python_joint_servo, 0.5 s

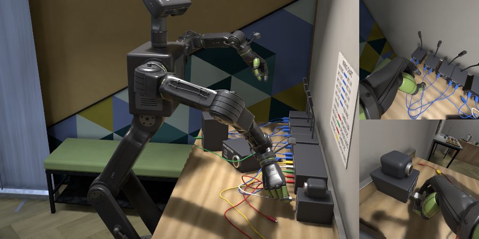R joints 85 27 -128 90 -133 84 -5, 542 -268 33, 42 -5 -91, 8 -99 9, 5, tips 19 32 107, 18 59 109, 7 46 62, -10 44 55, -22 42 50. L joints 88 96 -77 126 -107 70 -81, 418 390 292, 29 -47 -83, -60 -77 23, 13, tips 15 -27 124, 15 -67 125, 7 -43 74, -10 -40 66, -21 -39 60. Torso joints 462. Base. Camera 454 -1557 794, -21 91 -35, 98 22 0
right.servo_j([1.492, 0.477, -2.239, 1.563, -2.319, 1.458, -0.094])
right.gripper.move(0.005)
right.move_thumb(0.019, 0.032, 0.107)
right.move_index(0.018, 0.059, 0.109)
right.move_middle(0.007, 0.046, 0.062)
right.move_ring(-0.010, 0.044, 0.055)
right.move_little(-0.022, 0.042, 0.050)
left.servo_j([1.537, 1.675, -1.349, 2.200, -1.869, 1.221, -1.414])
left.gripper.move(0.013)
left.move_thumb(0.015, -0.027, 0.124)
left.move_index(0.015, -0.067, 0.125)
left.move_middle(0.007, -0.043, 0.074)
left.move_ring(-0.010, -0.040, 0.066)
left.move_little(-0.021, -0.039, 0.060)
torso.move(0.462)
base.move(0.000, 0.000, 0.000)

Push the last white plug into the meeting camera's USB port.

right.servo_j([1.491, 0.472, -2.236, 1.538, -2.315, 1.446, -0.112])
right.gripper.move(0.000)
right.move_thumb(0.019, 0.047, 0.098)
right.move_index(0.022, 0.043, 0.098)
right.move_middle(0.007, 0.046, 0.061)
left.move_thumb(0.015, -0.026, 0.124)
left.move_index(0.014, -0.067, 0.125)
left.move_middle(0.006, -0.044, 0.074)
